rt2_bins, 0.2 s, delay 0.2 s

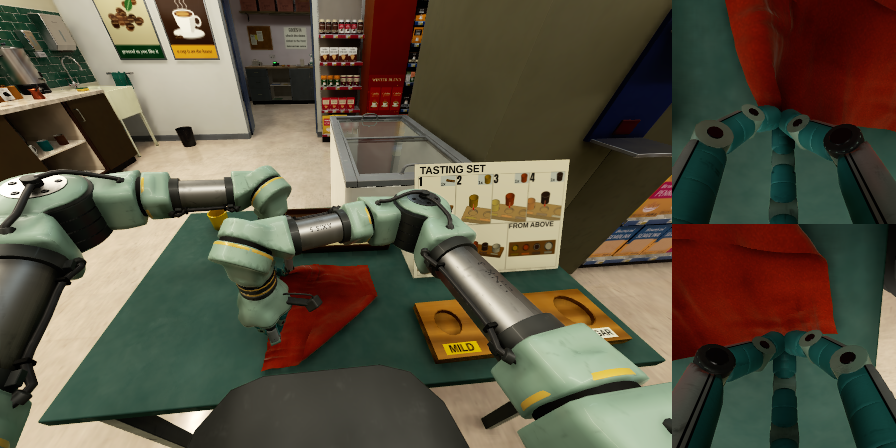R 349 99 66, 0 0 -100, -75 67 0, 0, tips 0 -7 147, 7 4 148, -6 4 148. L 506 95 66, 0 0 -100, -79 -62 0, 0, tips 0 3 148, 9 -6 148, -7 -5 149. Base. Head -5 38. Camera 112 -6 522, 78 -7 -62, -9 -100 0

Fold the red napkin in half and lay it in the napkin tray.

0 124 141 126 130 128 129 182 128 116 128 141 136 129 115 135 128 133 134 115 130 128 129 255 128 128 128 128 128 128 128 128 128 128 128 128 128 128
